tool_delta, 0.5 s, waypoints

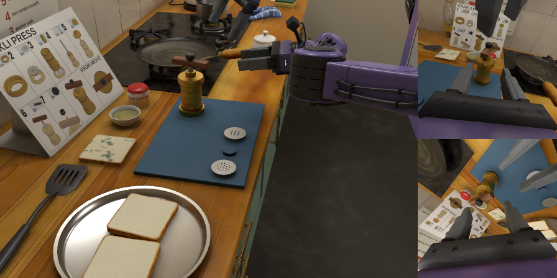R 35 352 1063, -43 90 5, 62 33 -71, 64. L 88 438 1049, -97 17 17, 17 0 99, 56. Base. Camera 616, 0 55 84, 100 1 0

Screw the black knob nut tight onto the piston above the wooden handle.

R502502499500500499500 L500500498500500500500 B500500500
